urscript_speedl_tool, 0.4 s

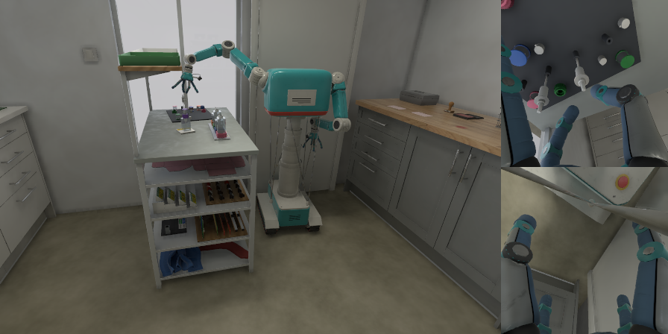R 521 776 2093, 0 100 -1, 8 1 100, 126, tips 0 -73 123, 72 0 123, 0 72 123, -72 0 123. L -446 332 1951, -19 97 -15, 64 0 -77, 24, tips 0 19 123, 96 0 109, 0 -19 123, -94 0 110. Base. Camera 1356, 1 42 91, 100 -2 0

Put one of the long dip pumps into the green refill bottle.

speedl(in_tool([0.000, 0.000, 0.000, 0.00, 0.00, 0.00]), a=5) # right
rq_move(0) # right
set_thumb([0.000, 0.000, 0.000]) # right
set_index([0.000, 0.000, 0.000]) # right
set_middle([0.000, 0.000, 0.000]) # right
set_ring([0.000, 0.000, 0.000]) # right
speedl(in_tool([0.006, 0.000, 0.069, -0.01, -0.01, 0.02]), a=5) # left
rq_move(207) # left
set_thumb([0.000, 0.000, 0.000]) # left
set_index([0.000, 0.000, 0.000]) # left
set_middle([0.000, 0.000, 0.000]) # left
set_ring([0.000, 0.000, 0.000]) # left
set_base([0.000, 0.000, 0.000])
